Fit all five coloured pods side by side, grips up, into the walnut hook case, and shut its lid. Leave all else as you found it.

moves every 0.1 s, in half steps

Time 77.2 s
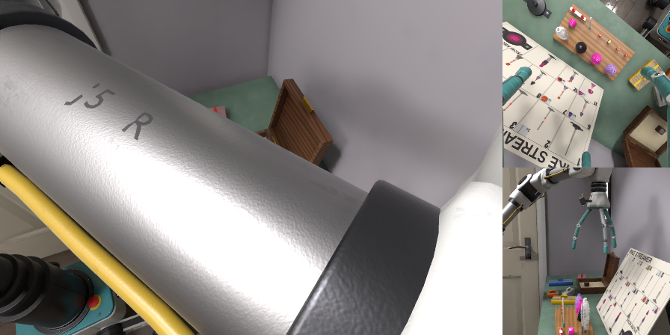C557 R527590259500600500455500589175t500404700i583548700m417548700e441529294

R496498501
B499500503
B495499510
B490498520
R496494501 B485497531
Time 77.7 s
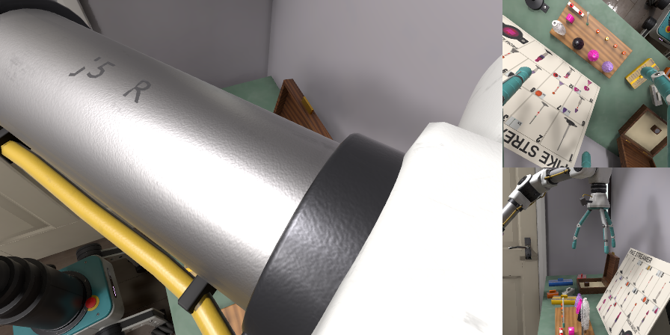C557 R525590265499600500451500587175t500404700i583548700m417548700e439529296

B481495541
B477494550
B473493558
B469492564
B467491570
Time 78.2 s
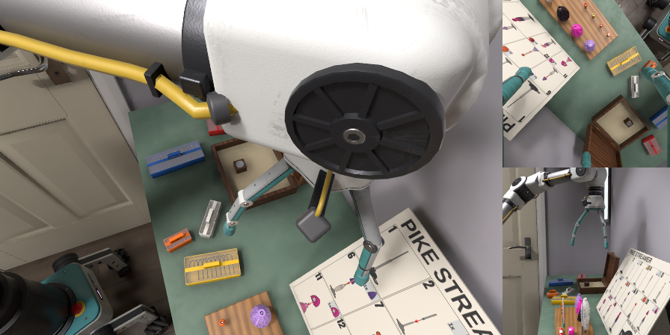C557 R516590293499600500434500575175t500404700i583548700m417548700e426529304

B465491575
B463490578
R496498499 B462490580
B463490581
B463490580
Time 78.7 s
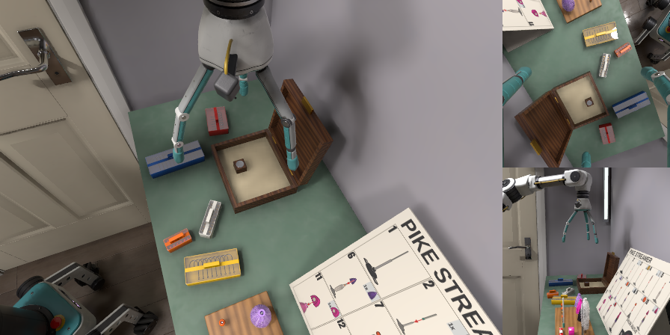C557 R493590327500600500415500553175t500404700i583548700m417548700e404529311

B464490577
B465491573
B468491569
B471492563
B474493555
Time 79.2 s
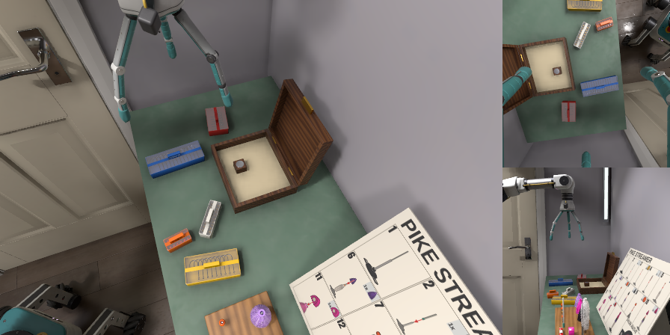C557 R465590351500600500404500529175t500404700i583548700m417548700e383529312

B478495546
B483496537
B487497527
B492498517
hold
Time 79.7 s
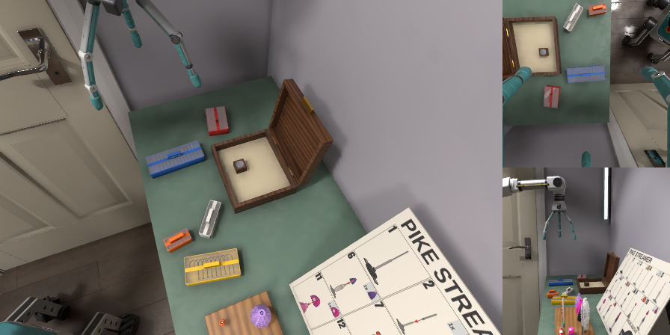C557 R452590358500600500402500518175t500404700i583548700m417548700e373529311

hold
hold
hold
hold
hold
R497506497500504500500t500503500i498499500m502499500
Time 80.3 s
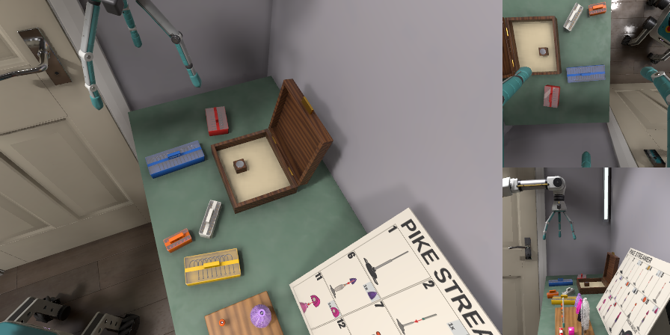C557 R452590358500600500402500518175t500404700i583548700m417548700e373529310

R497516497500508500500t500508500i493496500m507496500
R497536497500518500500t500512500i490494500m510494500
R498554500500526500500t500511500i490494500m510494500
R499572498500536500500t500511500i491495500m509495500
R499582498500544498500t500511500i490495500m510495500
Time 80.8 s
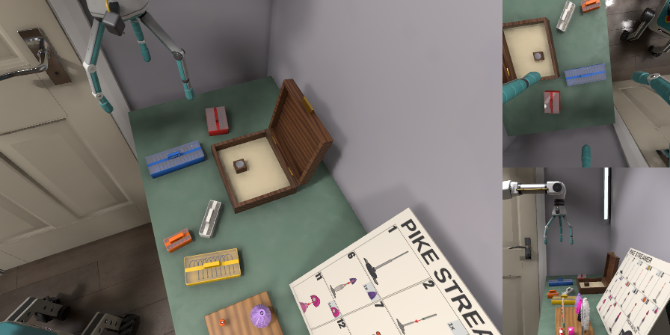C557 R452598358499600500405499531149t500419700i570540700m430540700e371532314

R497590497500548498500t500511500i491495500m509495500e485538536
R495592497500550498500t500511500i491495500m509494500
R497594497500550500500t500511500i491494500m509494500
R497594497500550500500t500511500i491494500m510494500
R499594498500550500500t500511500i490494500m510495500
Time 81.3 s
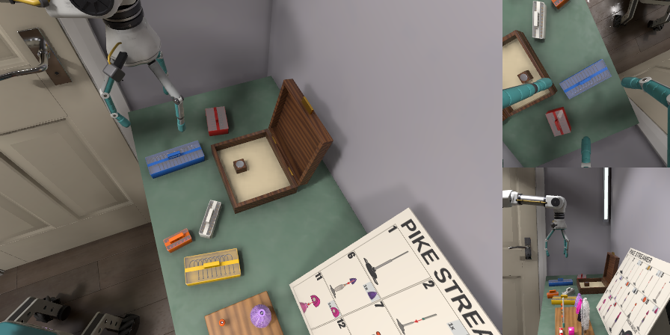C557 R452617358500600500421500561114t500438700i555532700m445531700e367539321

R497594497500550498500t500511500i490495500m510495500e496548536
R497592497500550498500t500511500i490495500m510494500
R497592497500550498500t500512500i490494500m510494500
R497588497500546500500t500512500i490494500m510494500
R499580498500540500500t500512500i490494500m510494500
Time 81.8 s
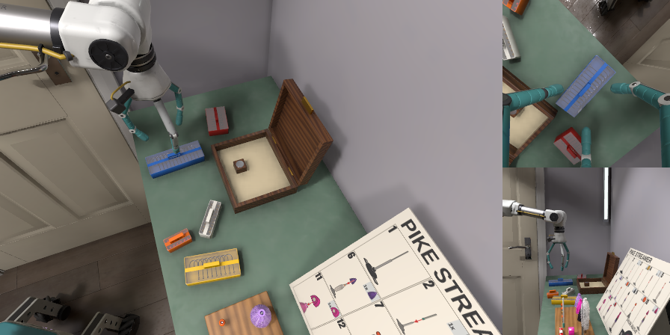C557 R452636358500600500446500584077t500457700i540523700m461523700e365549327

R499560498500530500500t500512500i489494500m511494500
R497540497502520499500t500512500i489494500m511494500
R497522497502512499500t500513500i489494500m511494500
Rt500513500i489494500m511494500
Rt500506500i490494500m510494500
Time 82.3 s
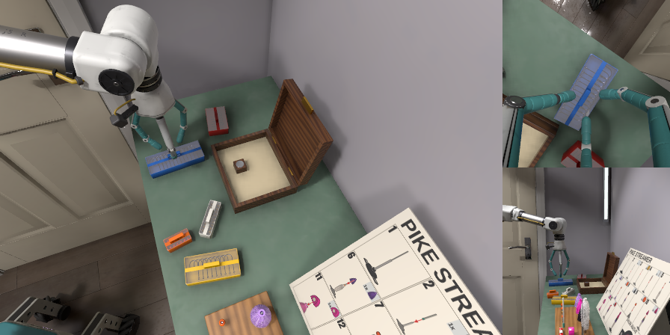C557 R452645357500600500459500591038t500477700i523514700m477513700e364554330

Rt500504500i495497500m505497500
Rt500503499i497498499m503498499
Rt500502500i499499500m501499500
Ri499499500
Rt500499500
R495494497
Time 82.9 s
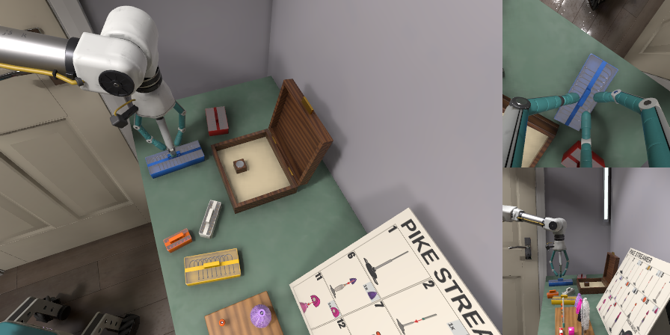C557 R452645358500600500459500591025t500481700i517510700m484509700e364554330

hold
hold
hold
hold
R498514500e513506505
R500530500498500500500e518514510
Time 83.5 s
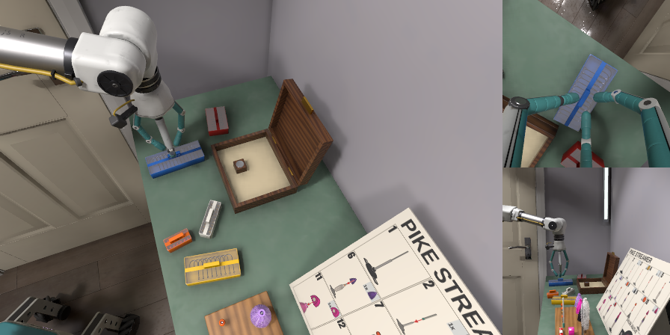C557 R452646357500600500459500591025t500481699i517509700m484509700e364554330

R500538500
R500532500
hold
hold
hold
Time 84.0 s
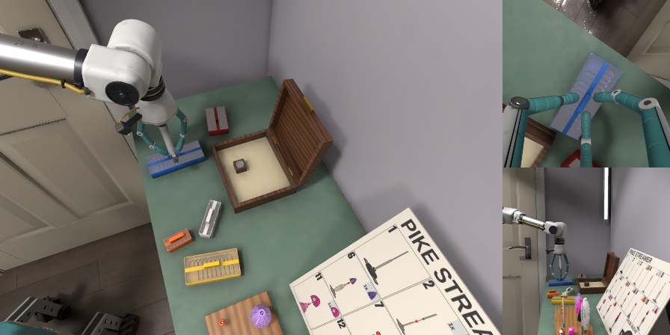C557 R452651358500600500459501591025t500481699i517509700m484509700e365556331

hold
Rt500502500i497499500m503498500
Rt500504500i495497500m505497500
Rt500504500m505497500
Rt500504500i495497500m505497500
Rt500504500i495497500m505497500
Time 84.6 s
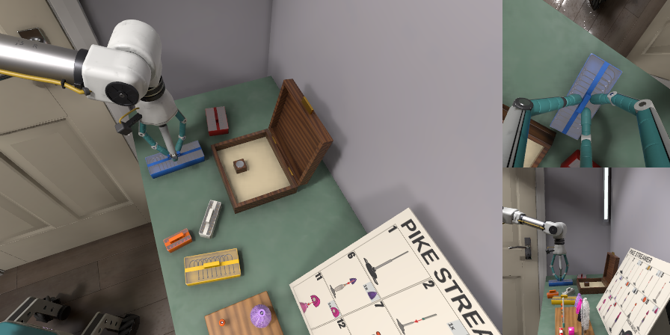C557 R452651358500600500459501591013t500486699i511506700m490506700e365556331

Rt500504500m505497500
Rt500499500i495497500m501499500
Rt500499500i495497500m500500499
Ri495496499
Rt500504499i497497498m505497498
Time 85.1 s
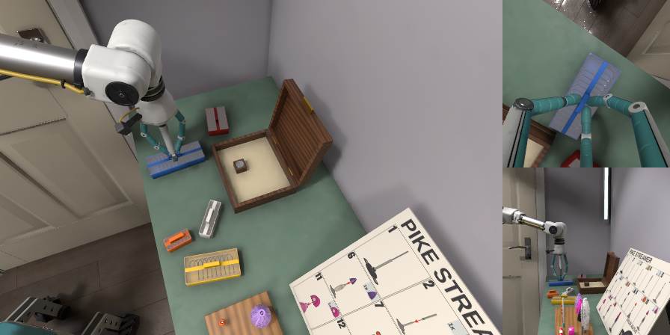C557 R452651358500600500459501591008t500485700i505504700m491505699e365556331

Rt500509497i491494495m511493496
Rt500514495i486491493m517490493
R499496498t500515494i484490492m516490493
R499484498t500514495
R499466498m514490493
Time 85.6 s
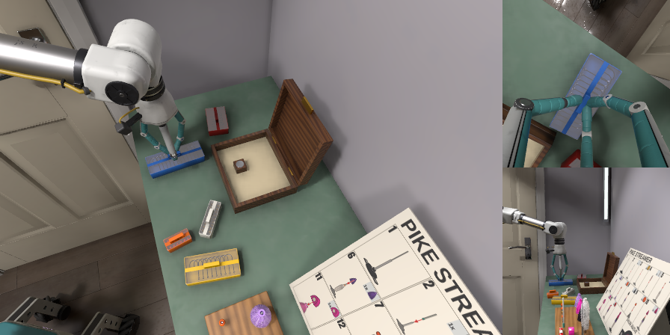C557 R452651358500600500459501591003t500488699i504504699m496504698e365556331

R508442494i485489492
R521424489
R555428478502502499500
R588446466e584478491
R622468453502504499500e613486492
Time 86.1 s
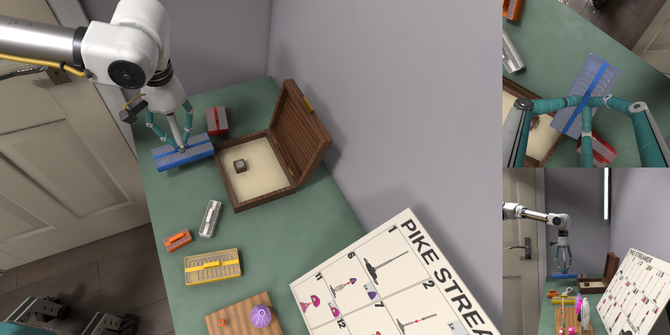C557 R462639354501600500460500592003t500488699i504503699m495503698e370551329

R644484446e635500493
R656492443501504496500e644508489
R658496439501504496500e648514482
R654496442
R643498446501504496500
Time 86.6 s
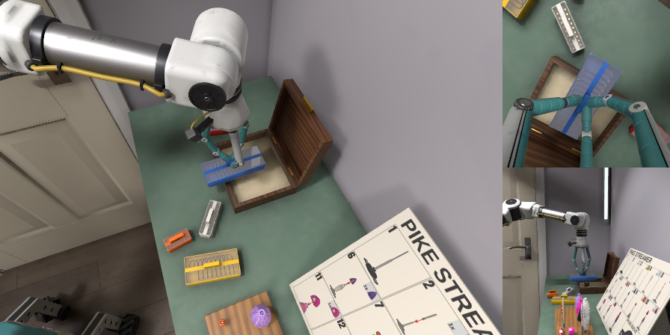C557 R493638343502600501462500593003t500488699i504503699m495503698e398551326

R612500455i486489493
R580504468501502496500
R543500482
R519498490
hold
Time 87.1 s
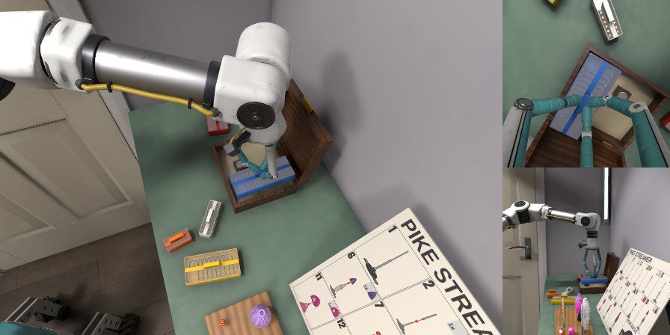C557 R506639338503600501463500593003t500487699i504503699m496503698e412554322

hold
R496496499500500498500
R496496499
hold
Ri487488493m514489493
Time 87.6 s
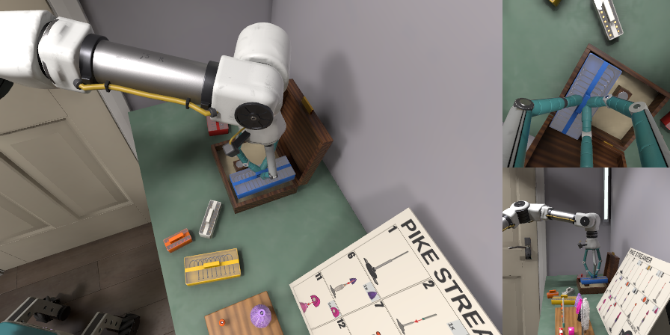C557 R506639338504600501463500593003t500487699i504503699m496503698e412554322

R496502499502502499500
R496512499
R494520499
R494522499
R494518499502500500500
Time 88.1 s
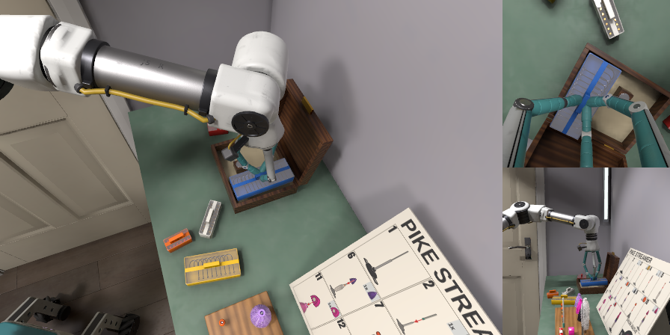C557 R506642338504600502464499593003t500487699i504503699m496503698e411555323

R493510496
R493508496
R495510497
R497516497500500502500
R503522497499500504500
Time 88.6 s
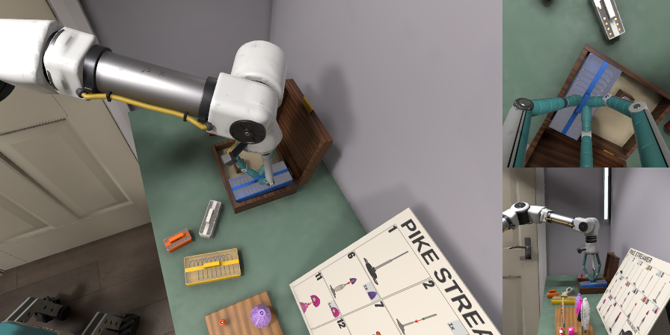C557 R505645338503600503464499593003t500487699i504503699m496503698e411556323

R505522495497500505500
R503518497
R500512498499500504500
hold
hold
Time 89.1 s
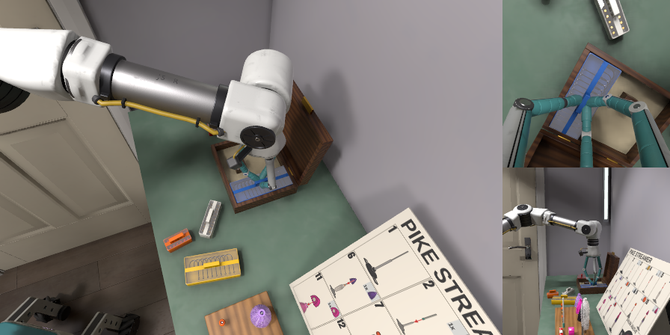C557 R506649338500600502464498593003t500487699i504503699m496503698e414559323

hold
Rt501510497i491491496m510491495
R497500497t500503499i497497499m503497499
Rt500499500i501500500m499500500
R497498497t500499500i501501500m499501500e514502495
R499496498t500498500i502501500m499501500
R499492498t500498500i502501500m498501500
R499482498t500494500i507503500m493503500
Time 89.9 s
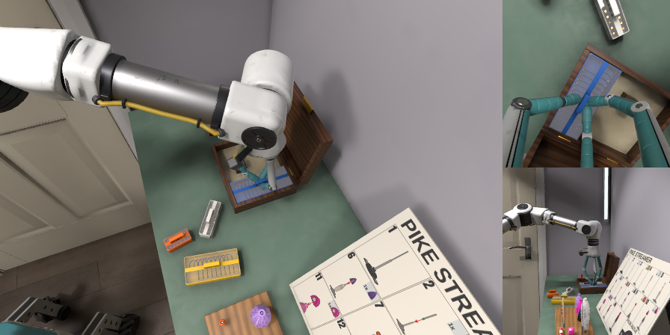C557 R506649337500600502464498593010t500484699i507505699m493505699e415558323

R497472497i511505500m489505500
R489462493t500497500i509504500m492504500
R477460484500498500500t500501500
R451468464498496500500i501500500
R423480443498492500500
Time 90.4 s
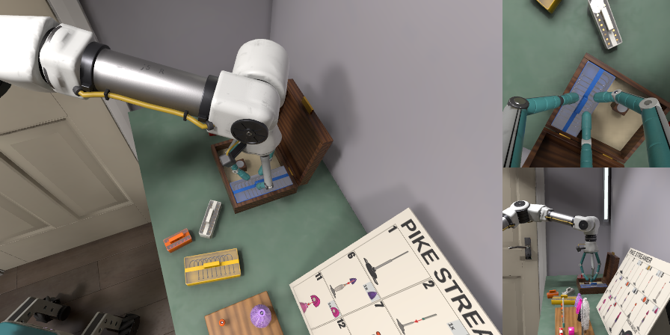C557 R502643334500600502463499593025t500481699i517509699m484510699e411554322

R395490422498490500500
R376494409498488500500e402444495
R366496400498488501500
R362498397498488501500
R366500400498488501500
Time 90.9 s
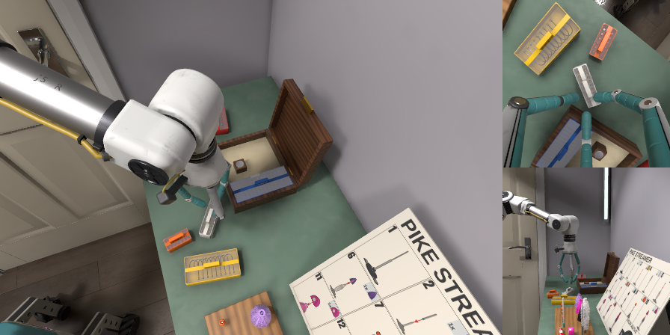C557 R478642317501600501456499590025t500481699i517509699m484510699e390542321

R376506407498488501500
R400514427498490501500
R428520448498492501500e463486491
R458516469
hold
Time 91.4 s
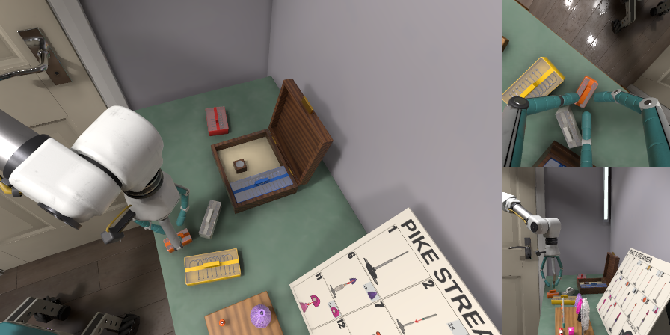C557 R461645305500600501451500587025t500481699i517509699m484510699e376536318

hold
R497500497
hold
hold
R499514498
R498530500
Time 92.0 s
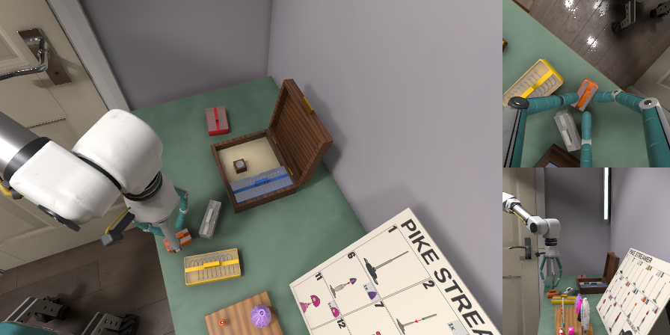C557 R461647304500600500450500587025t500481699i517509699m484510699e376536318

R498536500
R498530500
R499516498
hold
hold
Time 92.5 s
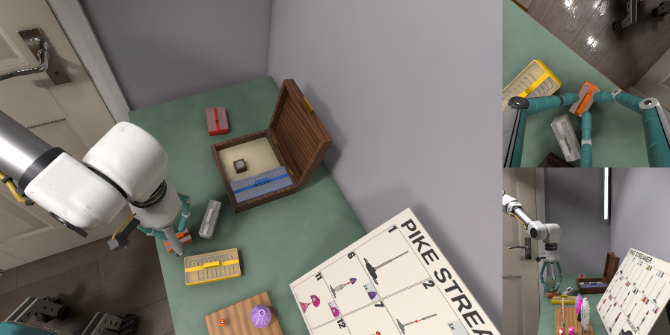C557 R461652304500600500450500587025t500481699i517509699m484510699e378538320

hold
R498498500
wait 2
Rt500501500i498499500m501499500
Rt500504500i496498500m503498500
hold
Rt500504500i496498500m503498500
Rt500504500i496498500m503498500
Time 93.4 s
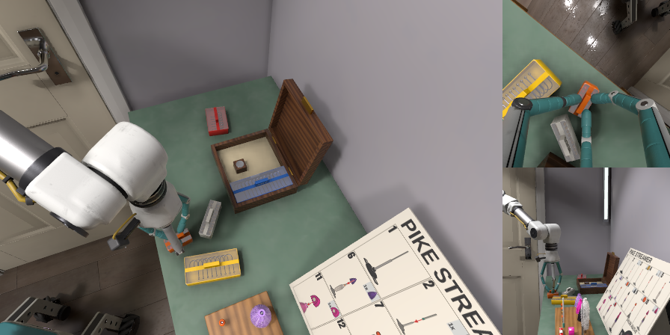C557 R461652305500600500450500587016t500486699i512507699m487507699e378539320

Rm503498501
Rt500504500i496498500
Rt500499500i496498500m504498500
Ri500499500m505497500
Ri501500500
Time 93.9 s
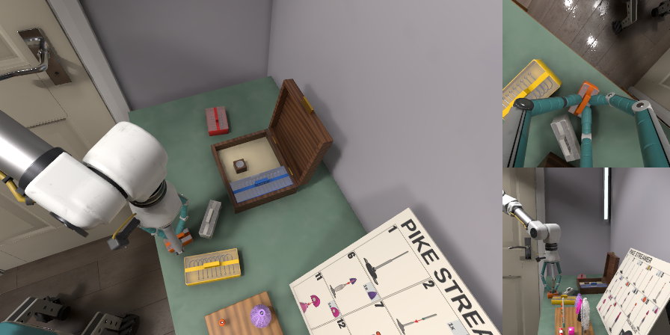C557 R461652305500600500450500587010t500486699i509505700m492505700e378538320

Rm504497500
Rm505497500
Ri499500500m501499500
Rt500506498i493496497m506496497
Rt500511496i486492494m512492493
